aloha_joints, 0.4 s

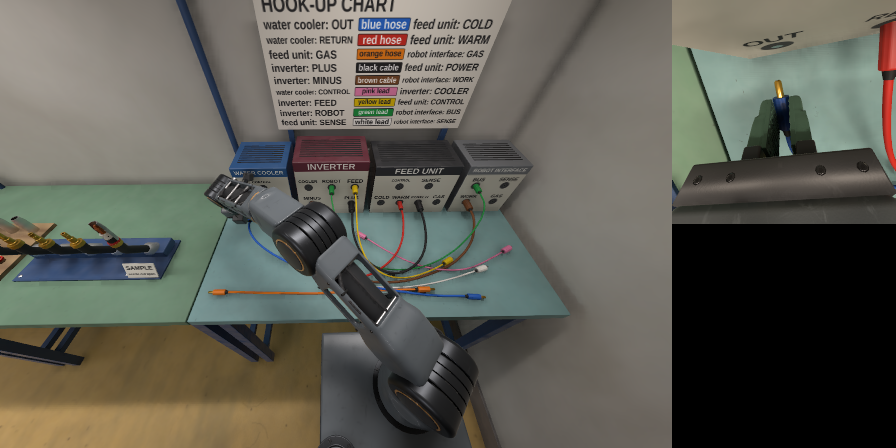R joints -47 54 57 -21 55 58, 541 442 63, 39 0 -92, -1 -100 0, 14. Torso joints 405. Base. Camera 17 164 628, 65 -2 -76, -3 -100 0
[-0.828, 0.940, 1.000, -0.366, 0.952, 1.018, 0.15, 0.405, 0.000, 0.000, 0.000]

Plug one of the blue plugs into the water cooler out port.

[-0.803, 0.981, 0.912, -0.370, 0.984, 1.001, 0.00, 0.405, 0.000, 0.000, 0.000]
